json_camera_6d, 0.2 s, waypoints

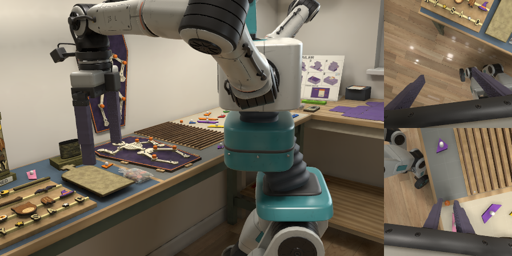R 241 8 1589, -14 97 18, -46 -22 86, 30. L -187 41 782, 4 96 27, 18 -27 95, 128. Base. Camera 478, -4 -96 -27
{"right": {"position": [0.241, 0.008, 1.589], "rotation": [-0.875, -0.037, -0.483, -0.464, -0.220, 0.858], "gripper": 0.030}, "left": {"position": [-0.187, 0.041, 0.782], "rotation": [-0.983, -0.014, 0.184, 0.181, -0.269, 0.946], "gripper": 0.128}, "base": [0.000, 0.000, 0.000]}

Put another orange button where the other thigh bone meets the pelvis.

{"right": {"position": [0.243, 0.015, 1.590], "rotation": [-0.875, -0.037, -0.483, -0.464, -0.219, 0.858], "gripper": 0.030}, "left": {"position": [-0.187, 0.041, 0.782], "rotation": [-0.983, -0.014, 0.185, 0.182, -0.268, 0.946], "gripper": 0.128}, "base": [0.000, 0.000, 0.000]}
